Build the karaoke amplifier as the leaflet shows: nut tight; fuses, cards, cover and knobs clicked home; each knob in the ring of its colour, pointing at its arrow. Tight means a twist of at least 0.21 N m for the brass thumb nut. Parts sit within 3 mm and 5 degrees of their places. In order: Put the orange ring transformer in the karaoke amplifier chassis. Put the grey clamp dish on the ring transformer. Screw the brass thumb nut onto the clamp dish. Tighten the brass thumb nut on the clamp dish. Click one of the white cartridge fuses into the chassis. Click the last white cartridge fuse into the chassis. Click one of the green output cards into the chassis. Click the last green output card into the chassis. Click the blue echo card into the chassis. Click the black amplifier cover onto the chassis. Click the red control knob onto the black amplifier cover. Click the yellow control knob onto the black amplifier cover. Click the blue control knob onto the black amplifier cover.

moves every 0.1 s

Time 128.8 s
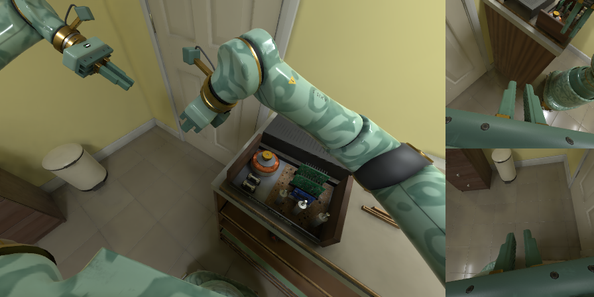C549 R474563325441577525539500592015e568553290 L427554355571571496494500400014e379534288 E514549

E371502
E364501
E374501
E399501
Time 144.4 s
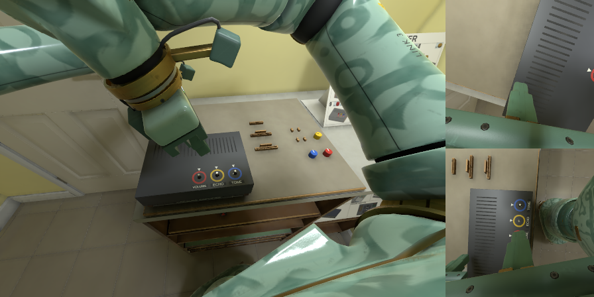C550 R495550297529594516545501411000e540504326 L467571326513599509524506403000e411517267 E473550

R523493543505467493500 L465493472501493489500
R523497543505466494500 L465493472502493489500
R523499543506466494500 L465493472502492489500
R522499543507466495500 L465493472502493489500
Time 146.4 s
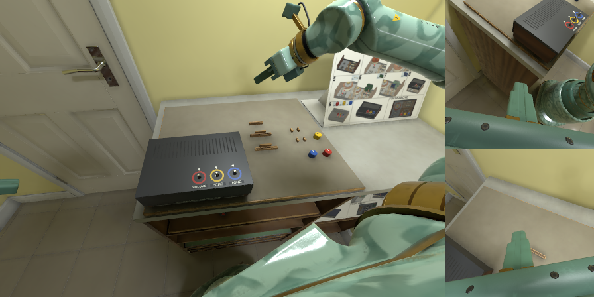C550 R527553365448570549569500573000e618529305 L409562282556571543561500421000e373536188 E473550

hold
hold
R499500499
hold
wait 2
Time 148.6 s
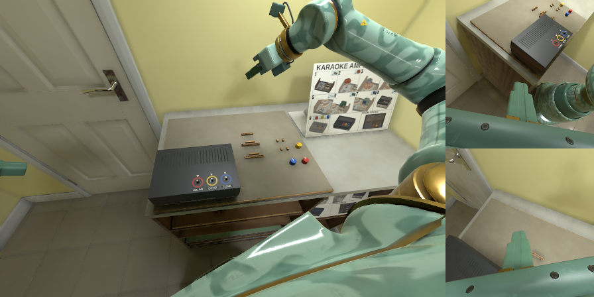C550 R522553374449570549569499573000e611538315 L404563292556571543561499421000e371545199 E473550

hold
B499500497
B496498487
R500499499 B492495471
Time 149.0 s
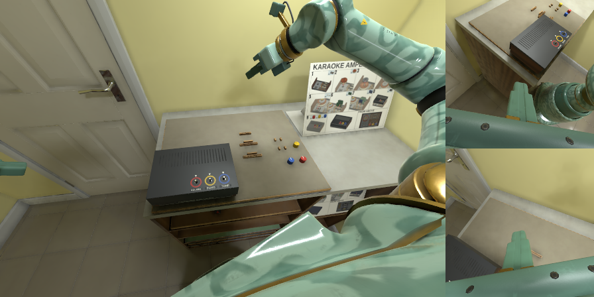C550 R522553374449570549569499573000e611538315 L404563292556571543561499421000e372545199 E473550

B487493453
B484492441
B481491433
B481490432
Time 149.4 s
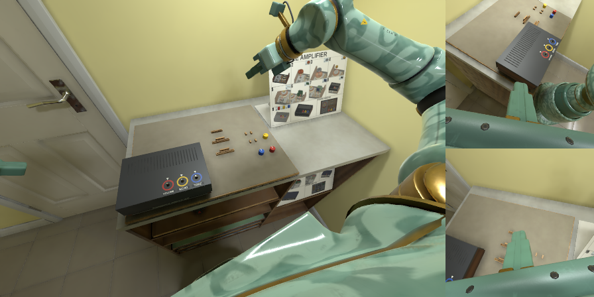C550 R522553374449570549569500573000e607538318 L404562292556571543561500421000e371545197 E473550

B482491435
B485492444
B488494457
B493496474
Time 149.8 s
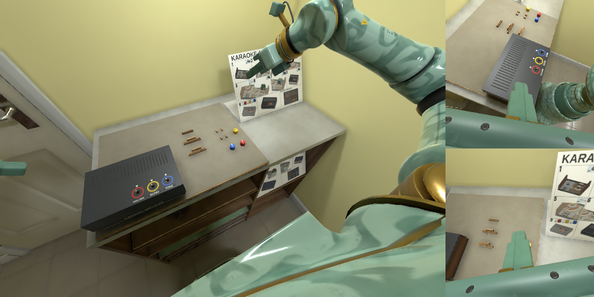C550 R522553374448570549569500573000e609538316 L404562292556571543561500421000e370545198 E473550

hold
hold
hold
hold
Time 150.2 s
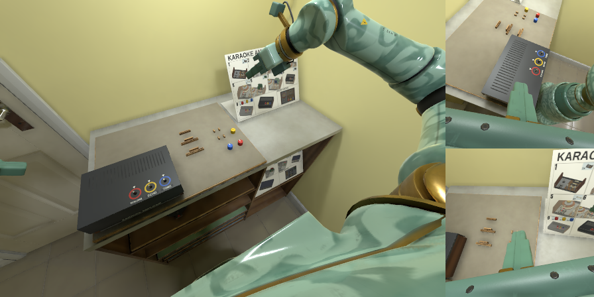C550 R522553374449570549569500573000e611538315 L404563292556571543561500421000e371545199 E473550

hold
E505500
E526500
E556500
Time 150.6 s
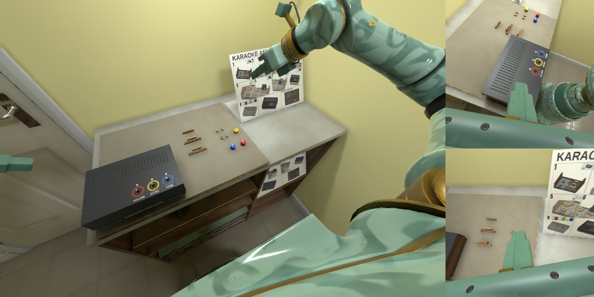C550 R529553373451570552572500569000e615538309 L407562297558571540557500418000e370545206 E476550

E583499
E593499
E580500
E551500
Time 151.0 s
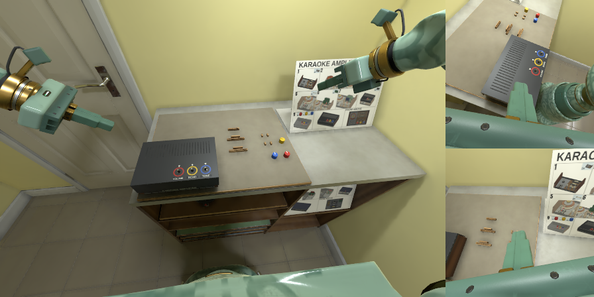C549 R572553357470570564590500543000e634538270 L433563323568571520528500404000e368545249 E494550

hold
hold
hold
hold
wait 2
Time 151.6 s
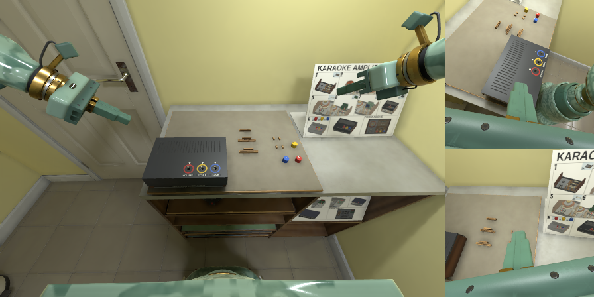C549 R583553350476570567594500534000e636538258 L441562329569571514520500402000e370545261 E499550

R500511497500493500540 L492502501
R501524495500485500540 L483505502
R502537492499478500533 L475507503
R502544489499473500500 L470508504
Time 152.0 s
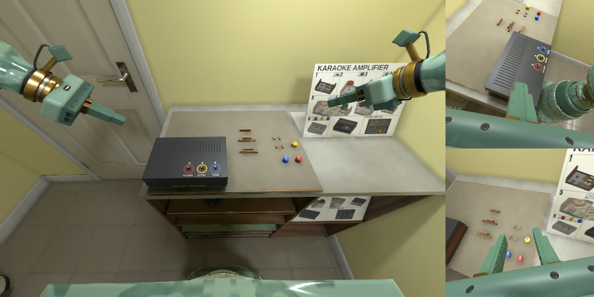C549 R583562349464571561586499551043e638539254 L435564330569571514520500402000e369545259 E499550

R503549488500470500500 L464510505
R504552487500468500500 L460512506
R504552487500467500500 L459513506
R503552487500467500500 L459513506501500500500
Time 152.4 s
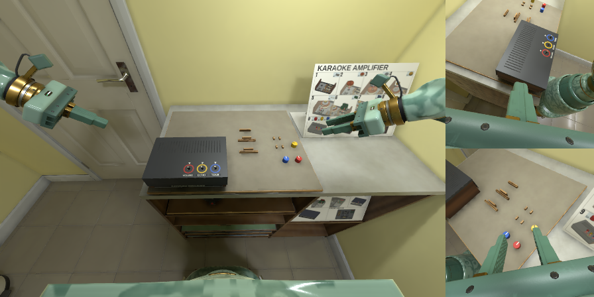C549 R585584344442571539555499583043e638544253 L419569332569571514520500402000e368545255 E499550

R502553486500468500500 L461513506
R501551488500472500500 L465513505
R496544493500481499500 L473514504500500500500
R492534497500490499500 L481514503
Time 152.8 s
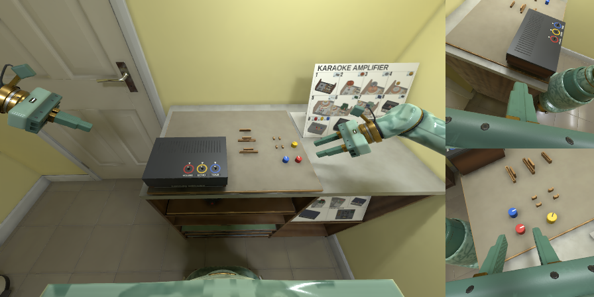C549 R585605339431571514520500598043e633552261 L404575335570570514520500402000e368545255 E499550

R493519498500496499500 L490509501
hold
R500500500
hold
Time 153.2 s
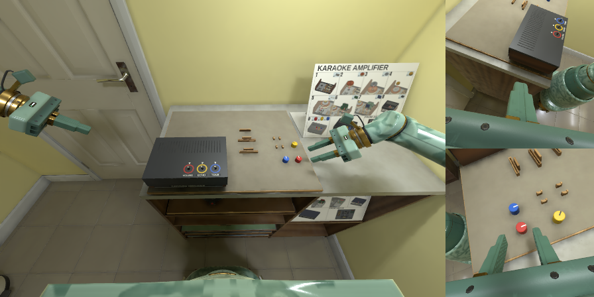C549 R583610339431572512517500599043e632554263 L402577335570570514520500402000e368546256 E499550

R499500500
R495505502500499500500
R490512503
R486516504500499500500
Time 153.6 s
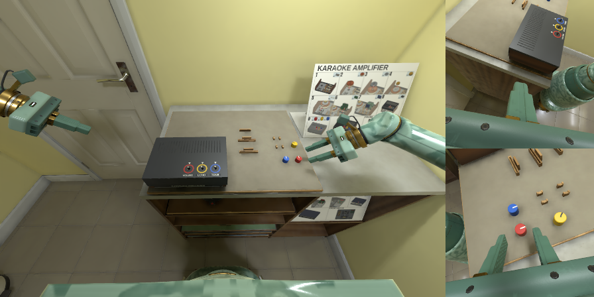C549 R581612340431572511516500599043e631556265 L402577335569570514520500402000e368546256 E499550

R484516503
R486514502
R490511501
R495505500501500500500
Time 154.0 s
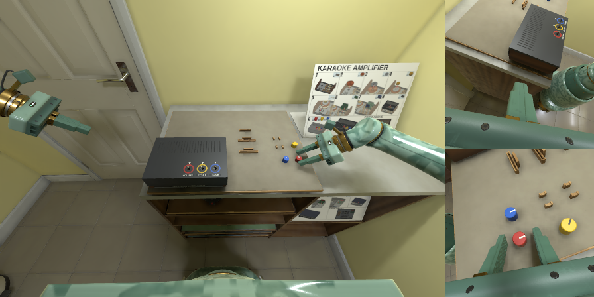C549 R575618341431572511515500599043e629560267 L402577335569570514520500402000e368546255 E499550

hold
hold
R500500500
R500500500500500500460
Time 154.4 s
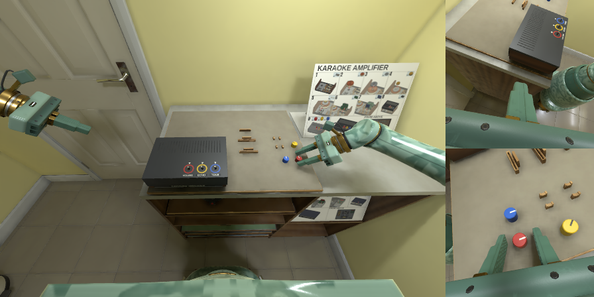C549 R575619341431572511515499599043e629560267 L402577335570570514520500402000e368546255 E499550

R500500500500500500460
R500499499500500500469
hold
R500498500
R500490500
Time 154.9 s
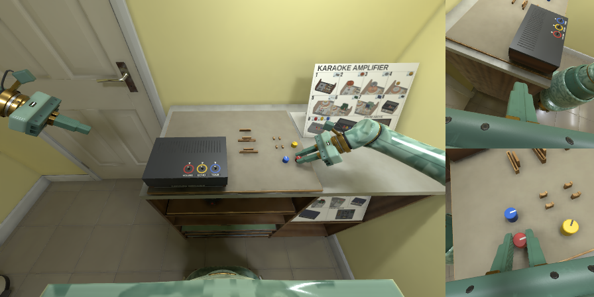C549 R575619341431572511515499599021e629560267 L402577335570570514520500402000e368546255 E499550

R500478500
R497464499
R492455498e507480498
R478453495
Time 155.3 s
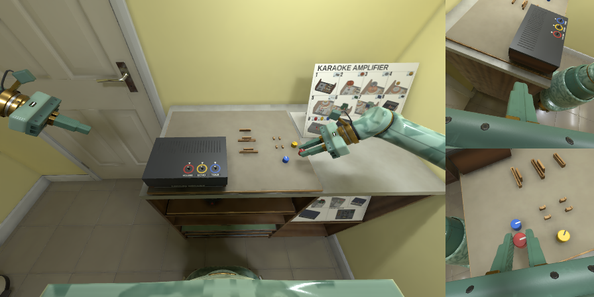C549 R573605341432572511515499599021e631554266 L402577335570570514520500402000e368546255 E499550

R465456492
R452468490
R445482488
R440493487
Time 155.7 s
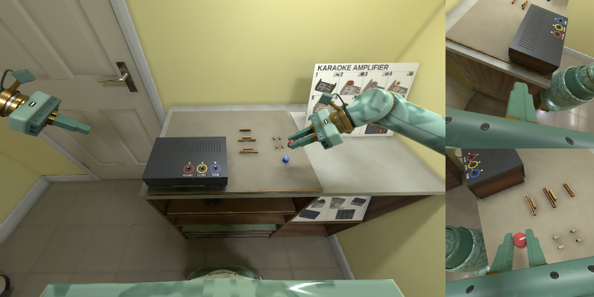C549 R555592337432572511515499599021e630551269 L402577335569570514520500402000e368545255 E499550

R440497487500500500500
R439499486
R440499487
R441500487
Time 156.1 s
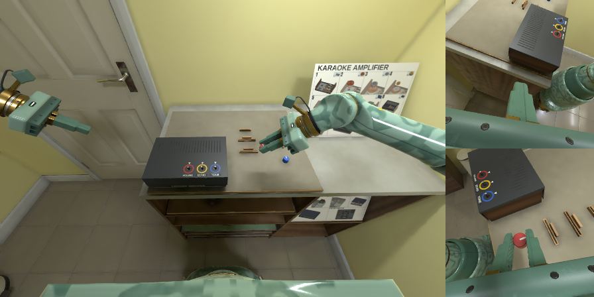C549 R530591331432572511515499599021e622555279 L402577335569571514520500402000e368546255 E499550

R440499487
R440499487
R439499486
R440499486
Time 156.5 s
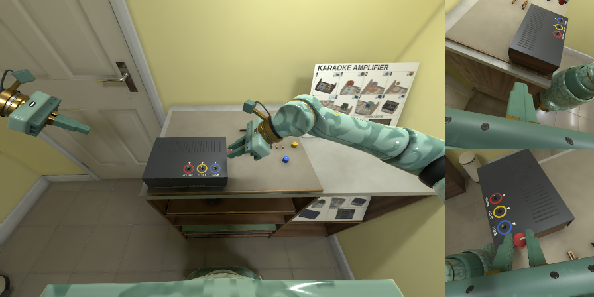C549 R504591326432572511515500599021e608559292 L402577335569571514520500402000e368545255 E499550

R441500487
R444501488
R449503489
R461506491
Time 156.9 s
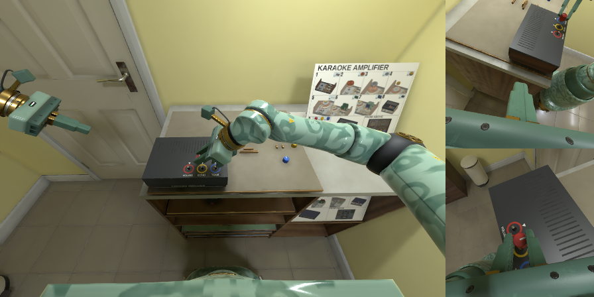C549 R480592321432572510515500599021e588562301 L402577335569571514520500402000e368545255 E499550

R474508494
R487506497
hold
hold
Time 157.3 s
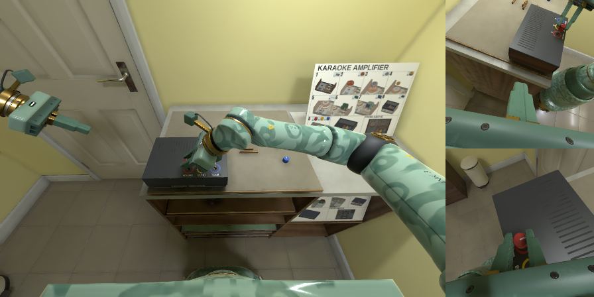C549 R473594319432572511515499599021e581564302 L402577335570570514520500402000e368545255 E499550

hold
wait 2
R502500500
hold
R501499500
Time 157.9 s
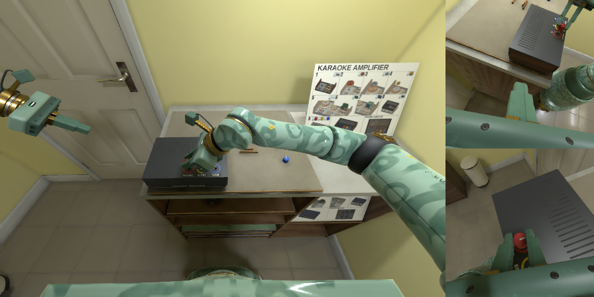C549 R473594319432572511515499599021e582564302 L402577335570570514520500402000e368545255 E499550

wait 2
R500500499
R499502499
R498504499
R499505499
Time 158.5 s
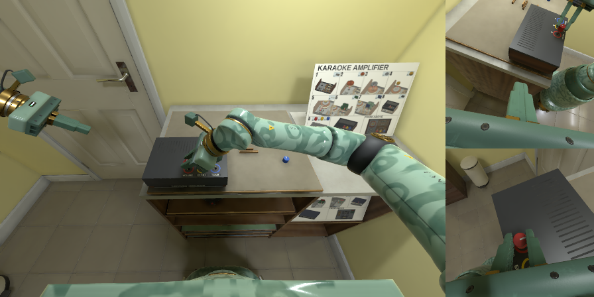C549 R473595319432572511515499599021e581564302 L402577335570570514520500402000e368546255 E499550

R500504499
R500504500
R500505500
R500505499
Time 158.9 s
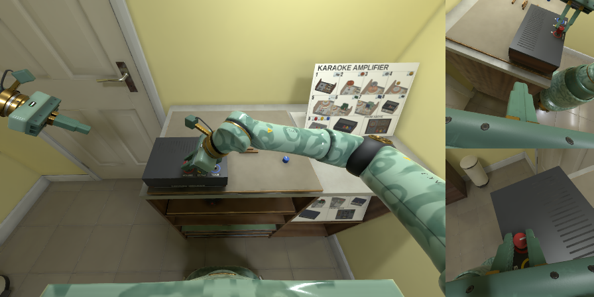C549 R473597319432572511515499599021e581566302 L402577335570570514520500402000e368545255 E499550

R500505499
R500505500
R500504500
R500503500
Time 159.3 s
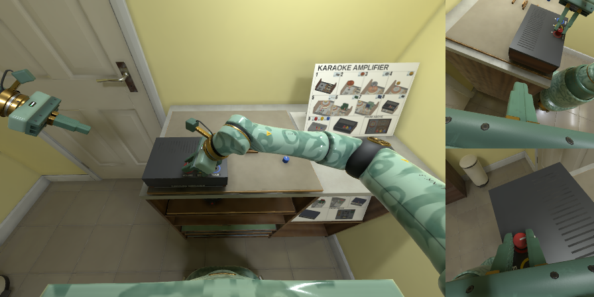C549 R473599319432572511515500599021e581567301 L402577335570570514520500402000e368545255 E499550

R500503499
R500504499
R500505499500501500500
R500506499
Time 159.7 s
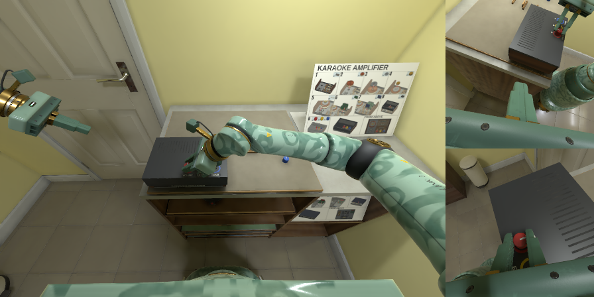C549 R473600319431571512515499599021e582567301 L402577335569570514520500402000e368546256 E499550

R500508499
R500509499
R500510500
R500512500
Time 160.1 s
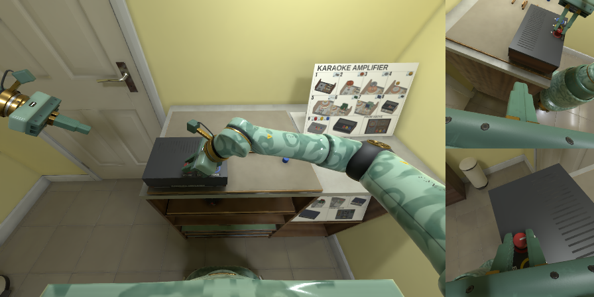C549 R473600320430571512516498599021e582568301 L402577335569570514520501402000e368546256 E499550

R500513500
R500513500
R500515500
R500516500
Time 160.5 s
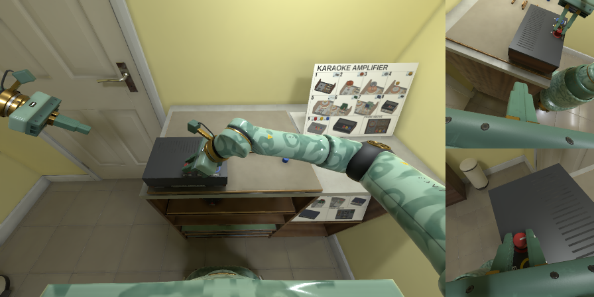C549 R473600320430570512516498599021e582568301 L402577335569570514520501402000e368546256 E499550

R500501501499500499500
R500501500499500498500
hold
hold
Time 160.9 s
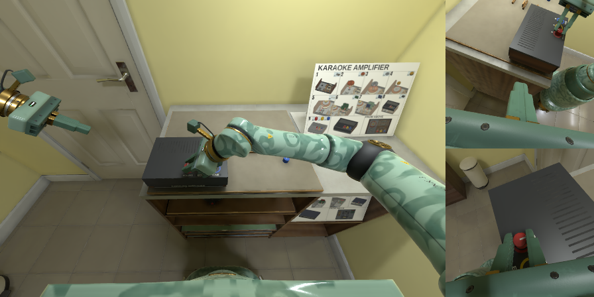C549 R473600319430571512516499599021e582568301 L402577335570570514520500402000e368545255 E499550

hold
hold
R500499500499500499500
R500498499
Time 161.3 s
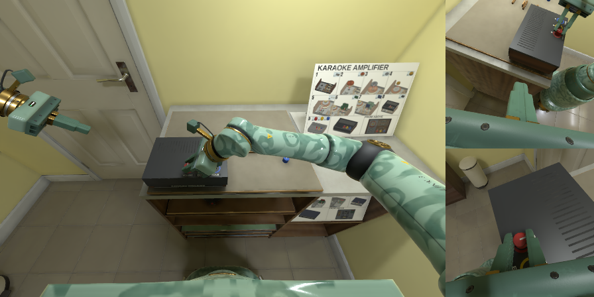C549 R473600319431571512516499599021e582568301 L402577335570570514520500402000e368545255 E499550

R500498499499500499500
hold
hold
R500499499500500500500
hold
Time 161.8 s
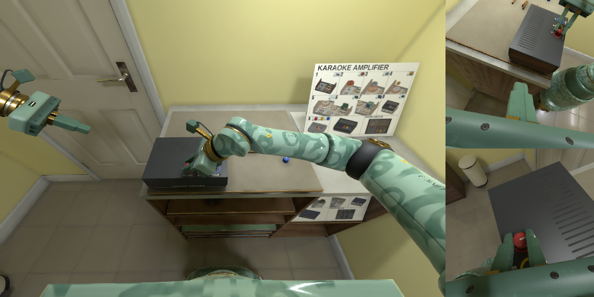C549 R473600319431572512516499599021e582567301 L402577335570570514520500402000e368545255 E499550

hold
hold
R500499499500500500521
hold
hold
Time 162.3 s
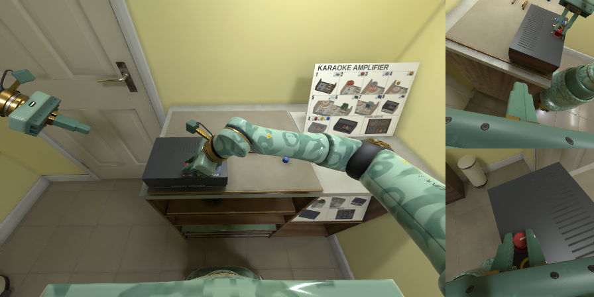C549 R473600319431572513516498599021e582567301 L402577335570570514520500402000e368545255 E499550

hold
hold
hold
R502496500499500500500
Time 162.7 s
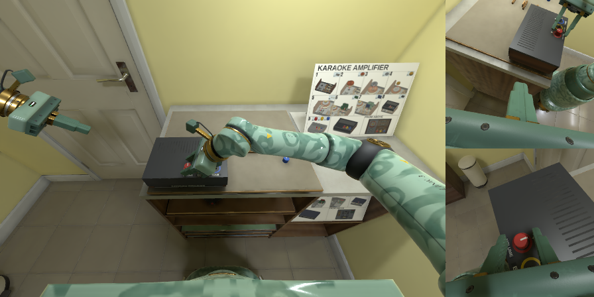C549 R473600319431572512516498599042e582567301 L402577335570570514520500402000e368545255 E499550

R505484502
R515475505499501499500
R533477510499504499500
R550484515500506498500
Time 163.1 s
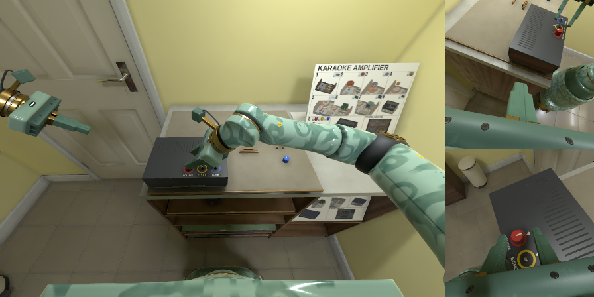C549 R477593321432572512517499599042e588562301 L402577335570570514520500402000e369545255 E499550

R559491519500507498500
R561496519499507497500
R562498519499507497500
R562499520499508497500
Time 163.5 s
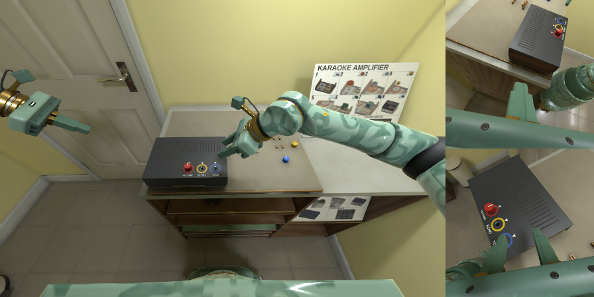C549 R504589329436575519528499596042e607558293 L402577335570570514520500402000e368545255 E499550

R564499520499508497500
R563499519499508497500
R563498520499507498500
R562499520499507498500
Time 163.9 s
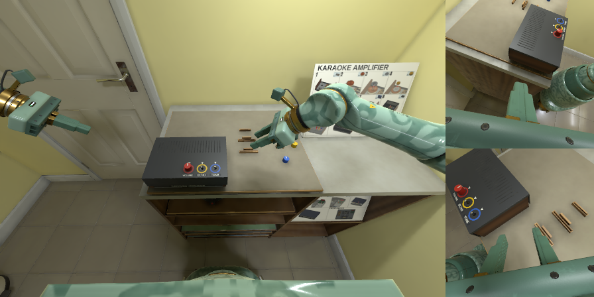C549 R528588337441577525538499593042e621553281 L402577335570570514520500402000e368546255 E499550

R563498520499508497500
R562499519498508497500
R561498519498508497500
R562501520499508497500
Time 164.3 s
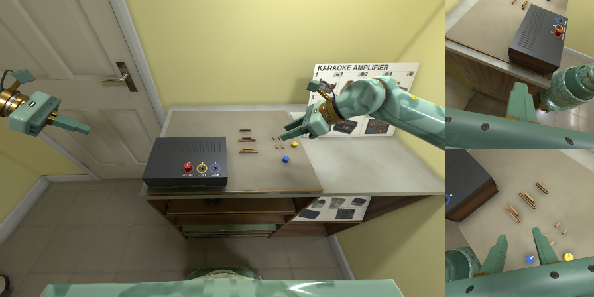C549 R557588346447579530549500587042e629549271 L402577335570570514520500402000e368546255 E499550

R561507520499507498500
R555518519499507498500
R542533516499506498500
R528544513499504498500
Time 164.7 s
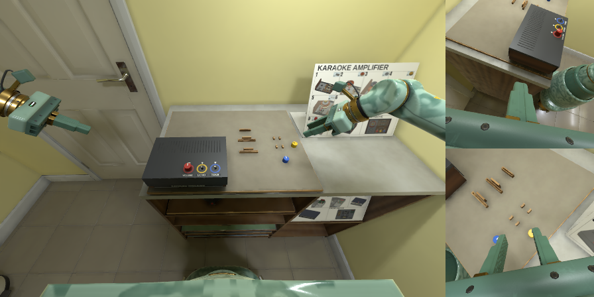C549 R580595354452581533557500582042e631549268 L402577335570570514520500402000e368545255 E499550

R512545508500502499500
R502535504
R498518501
R499505500
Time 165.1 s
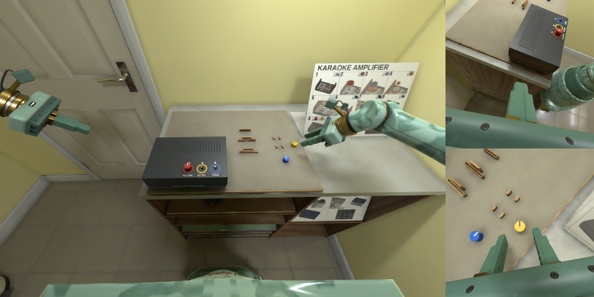C549 R583609356453582534559500581042e629555269 L402577335569571514520500402000e368545255 E499550

hold
hold
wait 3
R499499500
hold
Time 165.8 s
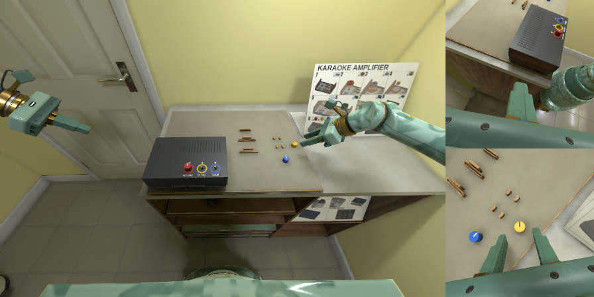C549 R582609357453582534559500581042e629555269 L402577335570570514520500402000e368546255 E499550

hold
hold
R496506502
R493513505
R490518507
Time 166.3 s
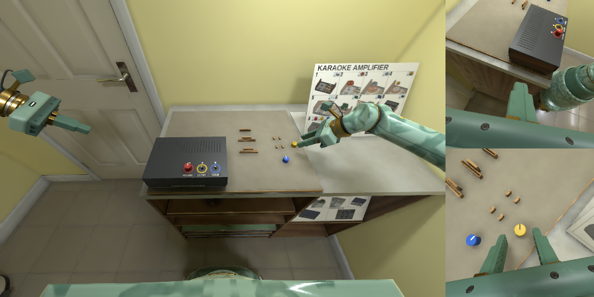C549 R581613358453582534559500581042e628556271 L402577335570570514520500402000e368546255 E499550

R490517507 L500500500
R491514506
R494511504
R496506502
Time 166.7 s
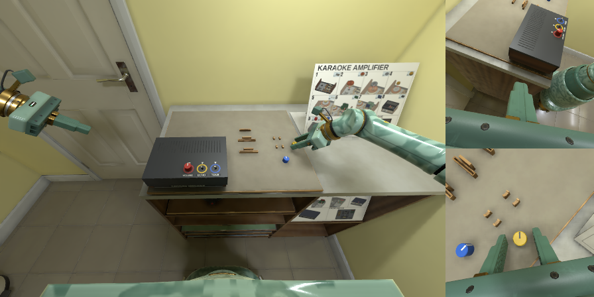C549 R577618360453582534559500581042e624560274 L402577335569570514520500402000e368546255 E499550

hold
hold
hold
R500500499500500500460
R500500499500500500460
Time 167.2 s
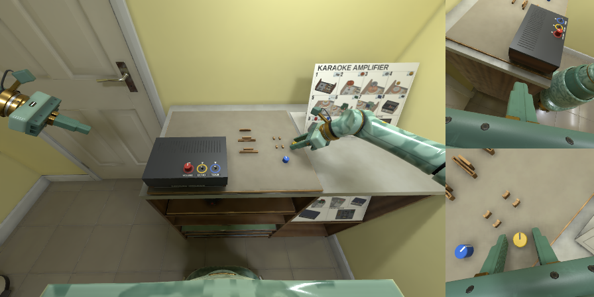C549 R577619361453582534559500581027e624560274 L402577335570570514520500402000e368546255 E499550

R500500500500500500473
hold
R500494500
R500484500
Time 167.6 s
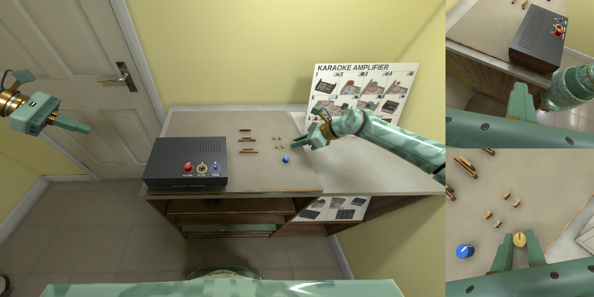C549 R577617361453582534559500581021e624560274 L402577335570570514520500402000e368546255 E499550

R499471499
R496459498500501500500e507480499
R487453494500503500500
R474453489500506500500
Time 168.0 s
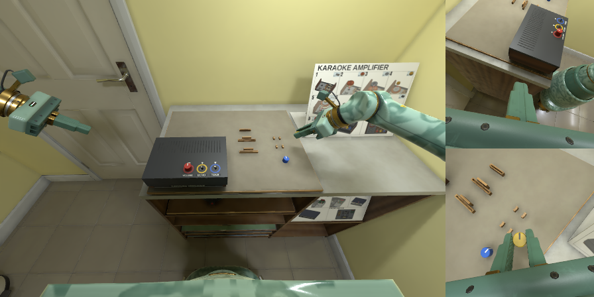C549 R573601359455582536561499579021e627553273 L402577335570570514520500402000e368546255 E499550

R462462484500509500500
R453476480499511500500
R448488477499512500500
R445495476500512500500
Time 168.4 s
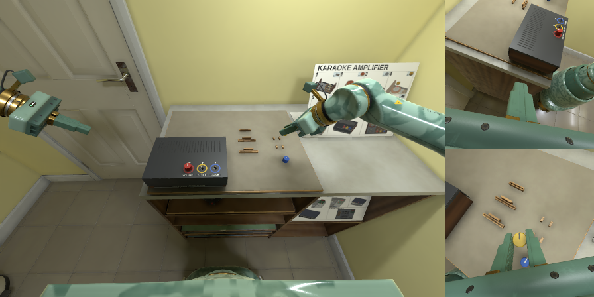C549 R553592351462582542573499568021e626550275 L402577335570570514520500402000e368546255 E499550

R445498476500513501500
R445499476500513501500
R446500476500513500500
R445499476500513500500
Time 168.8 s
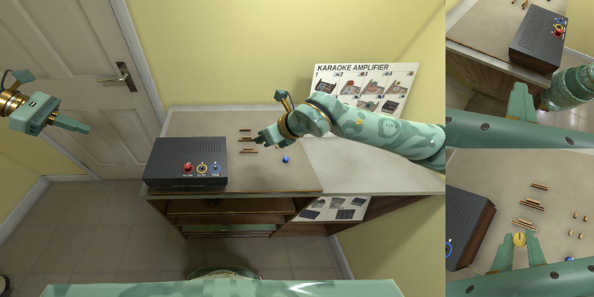C549 R530592341470582549584499554021e616553286 L402577335569571514520500402000e368546255 E499550

R445499477500513500500
R445499476500513500500e446489539
R445499476500513500500e440471539
R446499475500513500500e432460535
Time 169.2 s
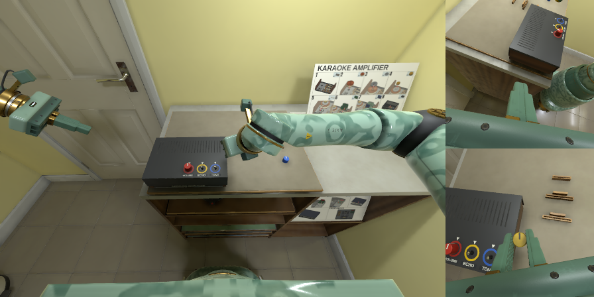C549 R507592331479582554593500537021e595549302 L402577335569571514520500402000e368546255 E499550

R448501476500513500500e427459527
R452502478500512500500e427464516
R460503481499510500500e438473507
R469506485499507501500e451483501
